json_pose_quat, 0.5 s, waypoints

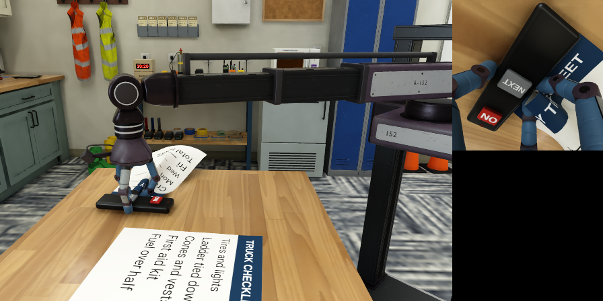R 823 -363 915, 0 0 -100, -72 -70 0, 38, tips 0 -47 146, 11 13 143, -14 11 141. Camera 1149 289 1260, -65 -69 -31, -73 68 1
{"arm": {"position": [0.823, -0.363, 0.915], "rotation": [0.002, 0.921, -0.390, 0.001], "gripper": 0.038, "thumb": [0.000, -0.047, 0.146], "index": [0.011, 0.013, 0.143], "middle": [-0.014, 0.011, 0.141]}}

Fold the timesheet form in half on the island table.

{"arm": {"rotation": [-0.003, 0.920, -0.392, 0.003], "gripper": 0.024, "thumb": [0.000, -0.025, 0.142], "index": [-0.002, -0.001, 0.135], "middle": [-0.004, 0.002, 0.137]}}
